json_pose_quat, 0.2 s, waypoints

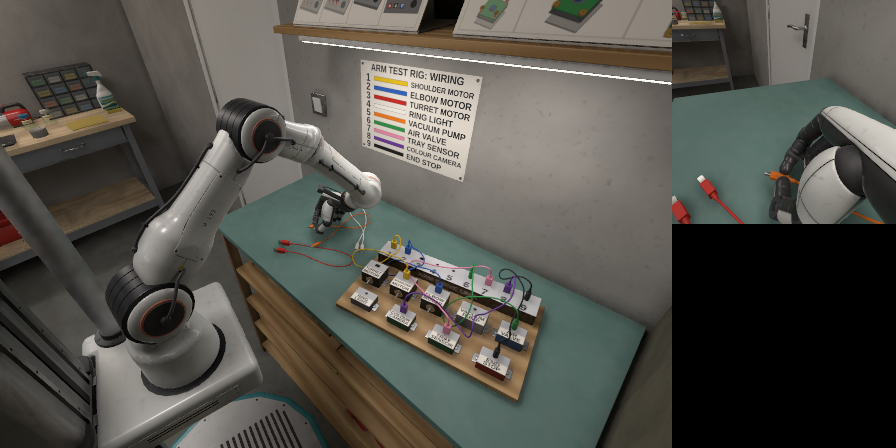R 543 314 30, -49 22 -85, 42 91 -1, 0, tips 24 53 155, 26 78 157, 9 64 88, -14 61 79, -31 59 72. Base. Camera 162 -526 731, 39 70 -60, 85 -53 -7
{"arm": {"position": [0.543, 0.314, 0.030], "rotation": [0.273, -0.209, -0.938, -0.054], "gripper": 0.000, "thumb": [0.024, 0.053, 0.155], "index": [0.026, 0.078, 0.157], "middle": [0.009, 0.064, 0.088], "ring": [-0.014, 0.061, 0.079], "little": [-0.031, 0.059, 0.072]}, "base": [0.000, 0.000, 0.000]}

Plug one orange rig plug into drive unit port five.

{"arm": {"position": [0.574, 0.293, 0.070], "rotation": [0.332, -0.239, -0.908, -0.091], "thumb": [0.026, 0.064, 0.150], "index": [0.028, 0.068, 0.151], "ring": [-0.014, 0.061, 0.080], "little": [-0.031, 0.060, 0.071]}}
